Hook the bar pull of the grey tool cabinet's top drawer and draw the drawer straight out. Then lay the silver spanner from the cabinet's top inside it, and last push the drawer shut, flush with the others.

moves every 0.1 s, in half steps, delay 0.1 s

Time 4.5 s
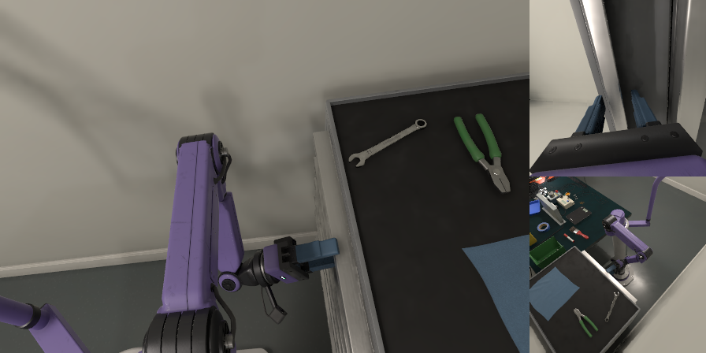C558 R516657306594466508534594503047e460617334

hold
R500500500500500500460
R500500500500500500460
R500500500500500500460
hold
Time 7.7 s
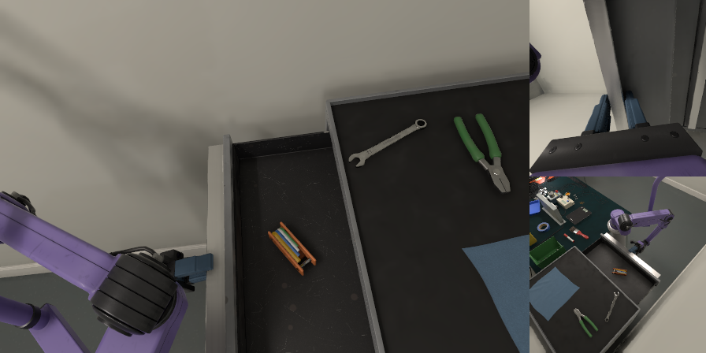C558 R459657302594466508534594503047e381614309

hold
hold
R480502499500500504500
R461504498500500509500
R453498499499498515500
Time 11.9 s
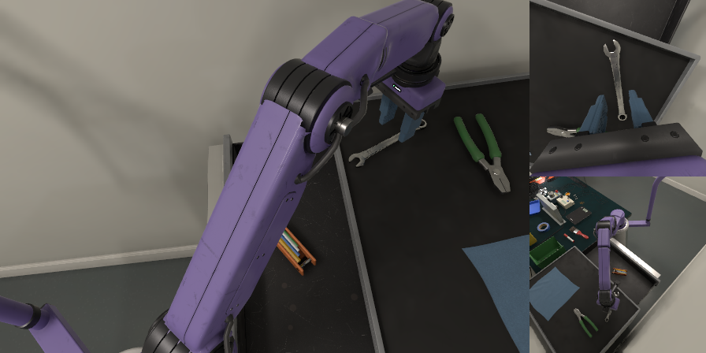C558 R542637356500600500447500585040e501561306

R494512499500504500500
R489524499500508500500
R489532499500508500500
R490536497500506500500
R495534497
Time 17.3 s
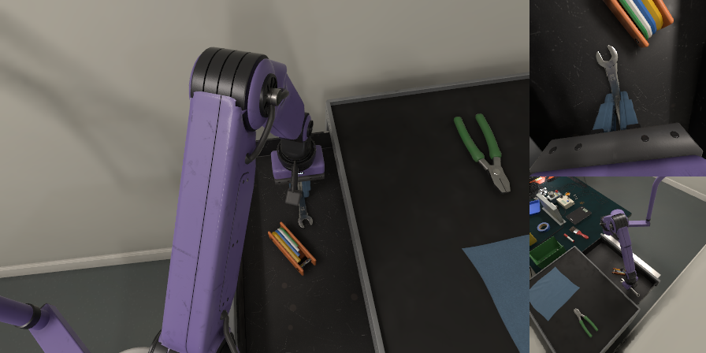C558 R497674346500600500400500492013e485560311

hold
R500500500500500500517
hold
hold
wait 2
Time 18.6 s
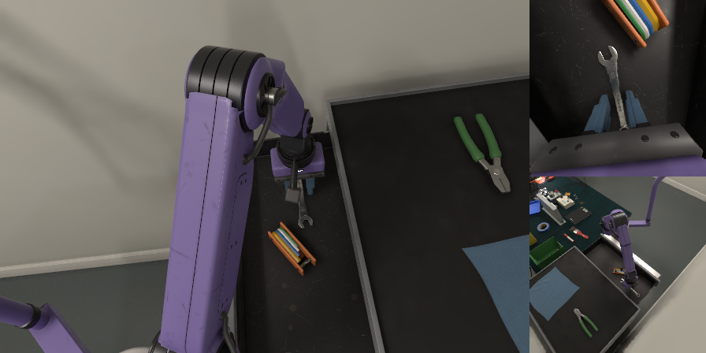C558 R497668346500600500400500492030e483554307

R488412494499500497500
R473420486499500493470
R449442476500500487500
R430466466502500483500e448468453
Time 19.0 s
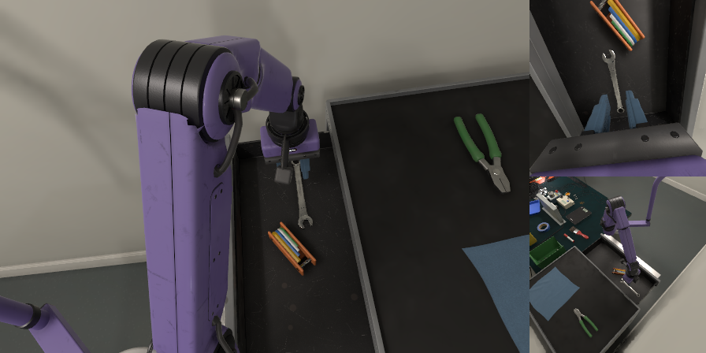C558 R493649343504600501400504492030e475544296

R416484462501500480500
R414494458502500479500
R410500456502500479500
R410500456502500479500
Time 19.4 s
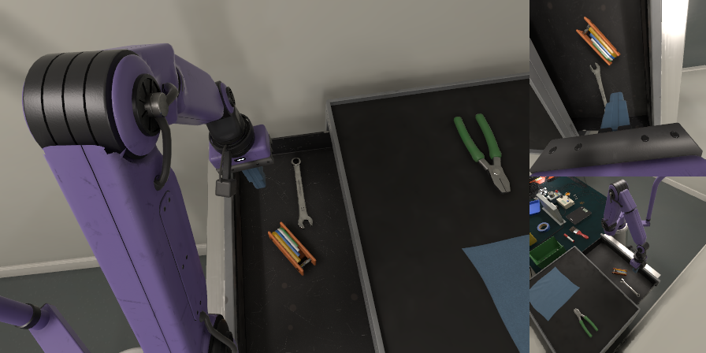C558 R474646335520598502402520491000e463539289

R410498456500500478500
R412500457500502478500
R421510462502502479500
R432524466501502480500
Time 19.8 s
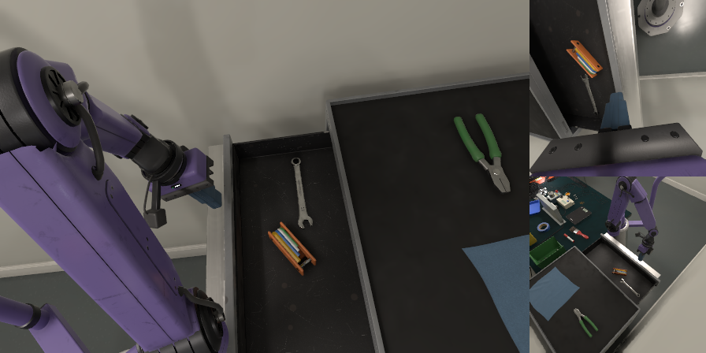C558 R455646326537593504408537492000e449538289

R457546474500502482500
R479560485500500487500
R496556491500500491500
R504542497
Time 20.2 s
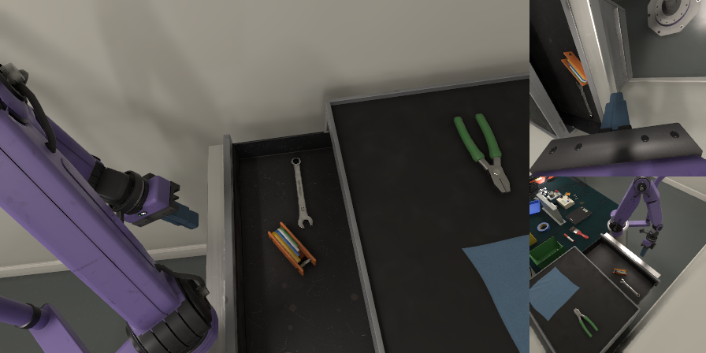C558 R447656321549587504413549492000e434545300

R504524500
R502508501500500500500
hold
hold
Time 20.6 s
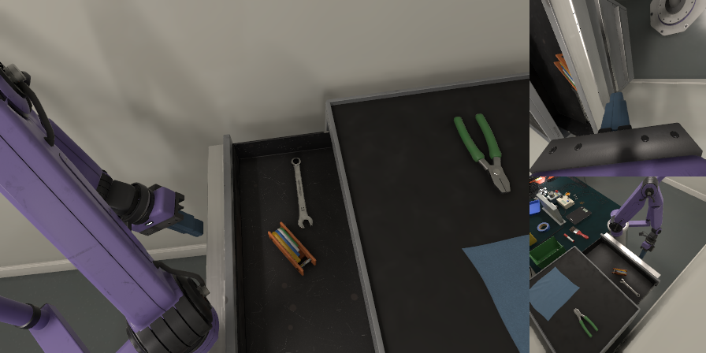C558 R448661321550587504414550492000e432547302

R515498501
R534496504e530498493
R551498506e546502490
R568498508e551502492
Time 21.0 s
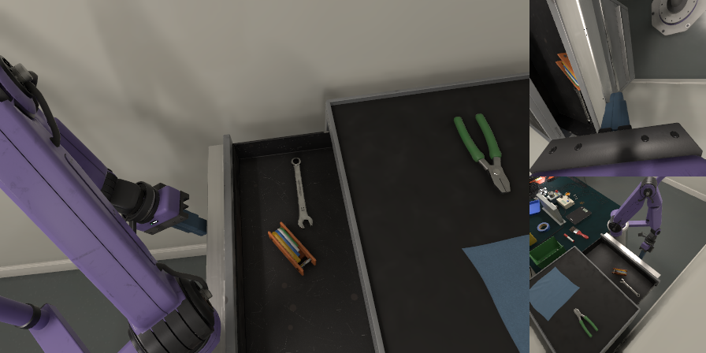C558 R452660321549587504413549493000e438547301

R583498509e560500497
R597498509
R603498510
R603498510
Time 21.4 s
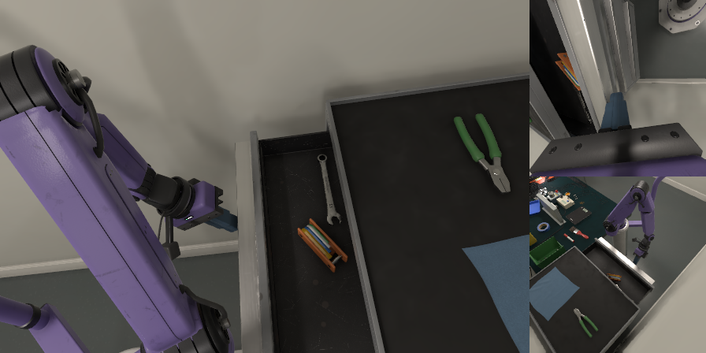C558 R471660323549587504413549492000e452547300

R600500510
R600500510
R594500510
R584498507
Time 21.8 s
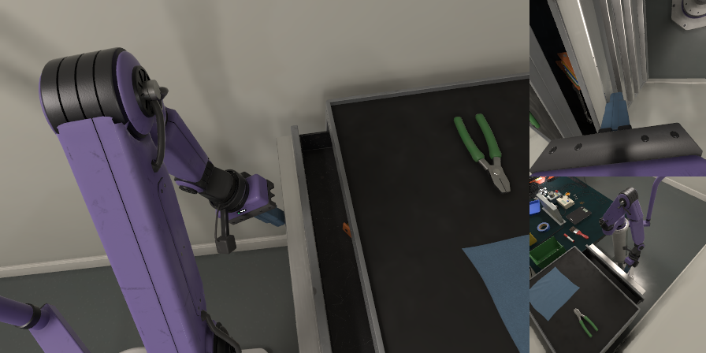C558 R493660325549587504413550492000e467548298

R563498505
R547498504
R534500504
R525500504
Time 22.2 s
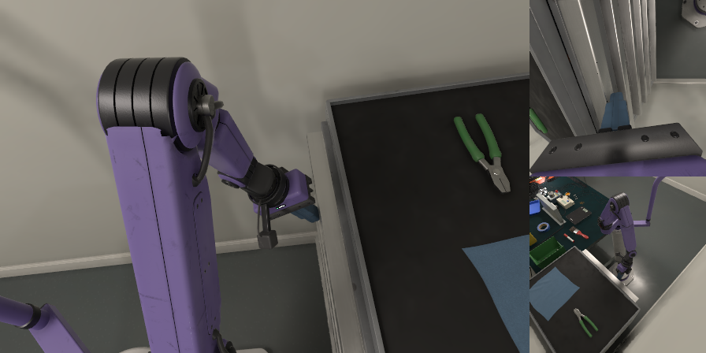C558 R506660326550587504414550492000e475549297

R513500502
hold
hold
R496488500
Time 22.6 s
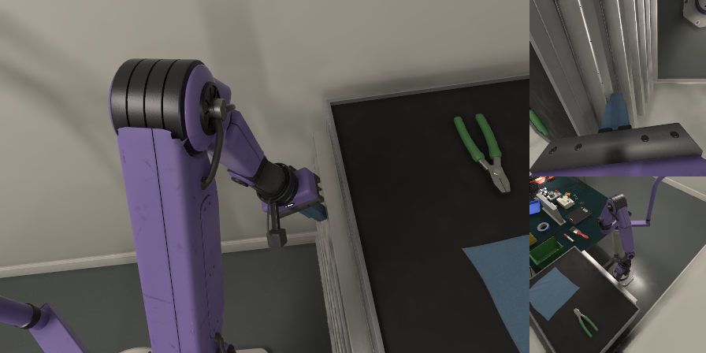C558 R507660326549587504413549492000e475548297

R480476499502500496540
R454460497501500498540
R438450493500500500540
R434448493498500499540
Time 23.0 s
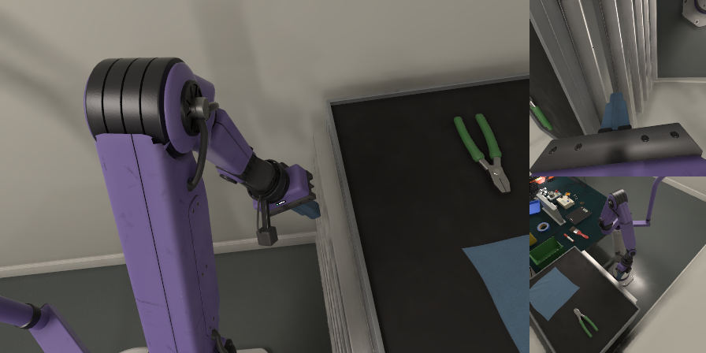C558 R501654326550587505414550493006e469543291

R436450494498500499540
R449460494500500500526
R466474496
R483488498
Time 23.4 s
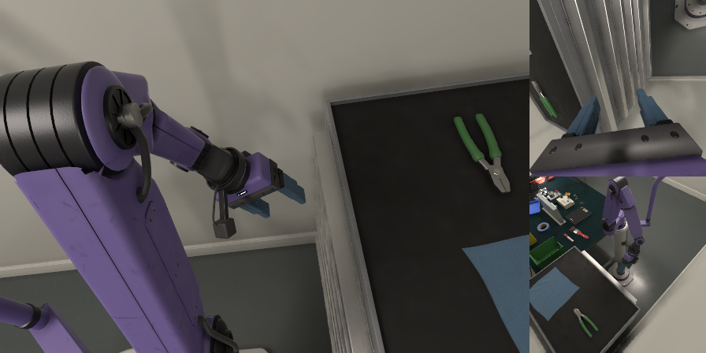C558 R489644324550586505414550493066e464538284

R494496499
hold
hold
hold
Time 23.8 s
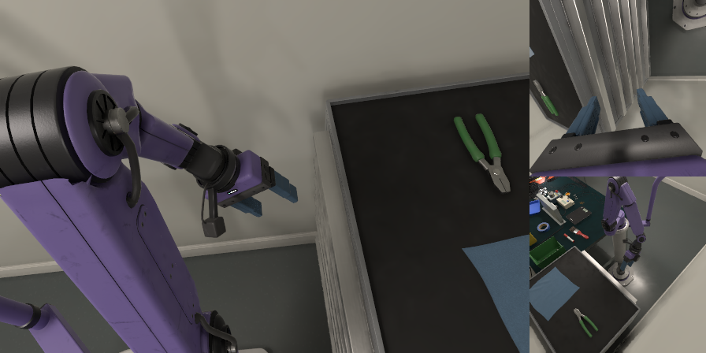C558 R487643324550586505414550493066e463538284

hold
hold
hold
hold
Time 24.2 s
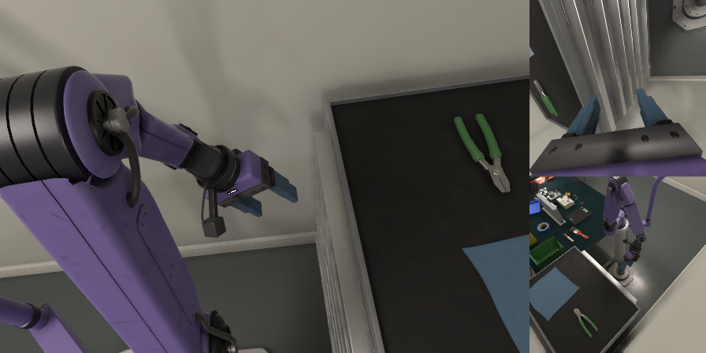C558 R487643324550587505414550493066e463538284

hold
hold
hold
hold
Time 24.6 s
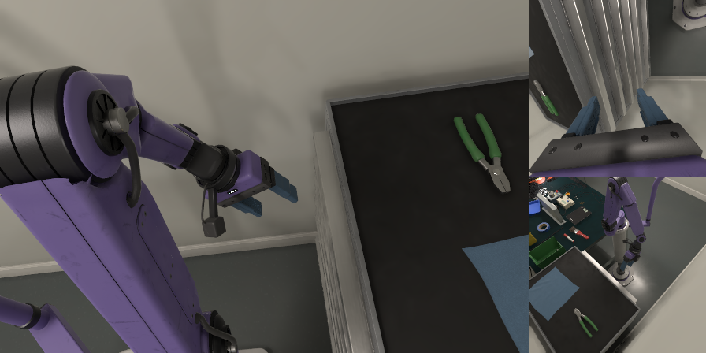C558 R487643324550587505414550493066e463538284

done
